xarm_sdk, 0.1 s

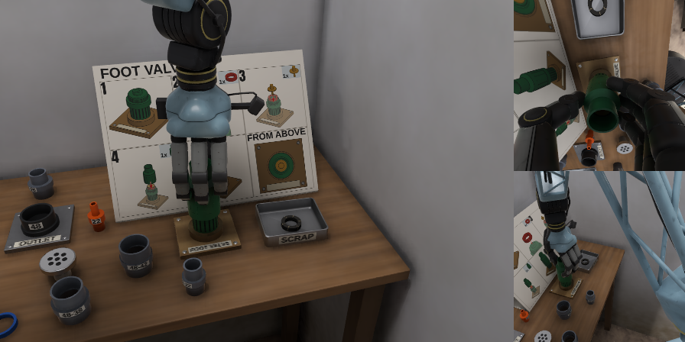R 586 212 124, 0 0 -100, -75 -67 0, 50, tips 0 -34 175, 30 19 175, 0 40 179, -30 29 177. Camera 163 -248 548, 65 53 -55, 63 -78 0
arm.set_servo_cartesian([585.8, 212.0, 123.9, 180.0, 0.3, -48.3])
arm.set_gripper_position(282)
arm.move_thumb(0.0, -33.5, 175.1)
arm.move_index(30.3, 19.1, 175.4)
arm.move_middle(0.0, 40.2, 178.8)
arm.move_ring(-30.3, 28.7, 177.4)

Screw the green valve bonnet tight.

arm.set_servo_cartesian([583.0, 213.0, 122.7, 180.0, 0.3, -66.3])
arm.set_gripper_position(199)
arm.move_thumb(0.0, -6.5, 165.5)
arm.move_index(30.3, 20.3, 175.7)
arm.move_middle(0.0, 14.2, 172.8)
arm.move_ring(-30.3, 12.7, 172.7)
